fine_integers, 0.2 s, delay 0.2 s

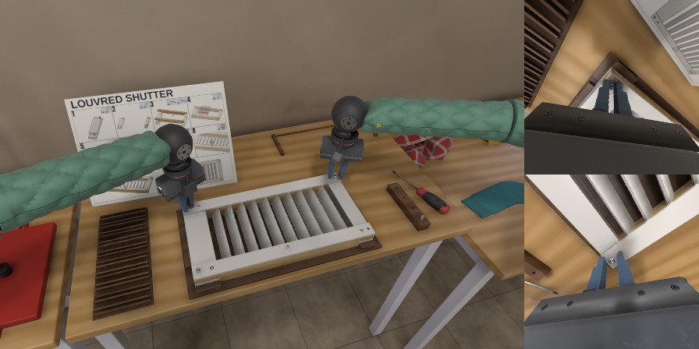R 740 -216 61, 0 0 -100, 43 90 0, 20. L 744 214 61, 0 0 -100, 45 -90 0, 10. Base. Camera 139 193 736, 68 -21 -70, -29 -96 1
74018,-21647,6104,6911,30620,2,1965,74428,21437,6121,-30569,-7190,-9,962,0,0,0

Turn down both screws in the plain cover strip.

74024,-21656,6074,-6996,30620,29,1962,74347,21417,6063,-30722,6545,16,0,-2,-1,-2
